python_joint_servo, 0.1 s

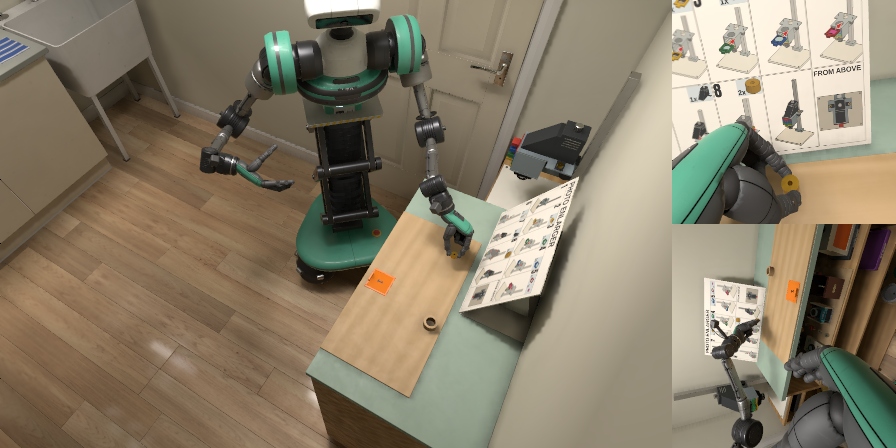R joints -10 37 30 115 115 -89 65, 343 -246 1105, -22 96 16, 71 27 -65, 96, tips 15 -12 123, 21 106 124, 4 106 125, -13 107 122, -28 104 102. L joints 34 13 -20 83 -13 -78 91, 643 231 921, 43 -21 -88, -44 -90 0, 6, tips 15 -32 124, 15 -61 126, 7 -45 63, -10 -43 56, -22 -42 51. Torso joints 317. Base. Camera 1292 -201 2064, -59 7 -81, 17 98 -4
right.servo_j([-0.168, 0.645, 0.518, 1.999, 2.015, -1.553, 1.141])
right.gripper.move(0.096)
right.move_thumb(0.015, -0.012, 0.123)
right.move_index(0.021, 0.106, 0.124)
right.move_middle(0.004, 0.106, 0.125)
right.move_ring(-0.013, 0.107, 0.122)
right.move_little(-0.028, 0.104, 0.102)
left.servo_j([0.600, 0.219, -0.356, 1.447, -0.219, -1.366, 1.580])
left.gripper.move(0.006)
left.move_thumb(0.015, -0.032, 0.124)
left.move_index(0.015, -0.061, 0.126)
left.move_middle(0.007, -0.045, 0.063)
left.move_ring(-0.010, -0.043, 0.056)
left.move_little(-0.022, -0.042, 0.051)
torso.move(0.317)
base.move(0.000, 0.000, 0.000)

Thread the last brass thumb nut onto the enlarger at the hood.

right.servo_j([-0.166, 0.647, 0.517, 1.993, 2.017, -1.556, 1.139])
left.servo_j([0.603, 0.217, -0.358, 1.443, -0.222, -1.367, 1.581])
left.gripper.move(0.000)
left.move_thumb(0.016, -0.042, 0.122)
left.move_index(0.017, -0.051, 0.123)
left.move_middle(0.007, -0.045, 0.064)
left.move_little(-0.021, -0.042, 0.051)
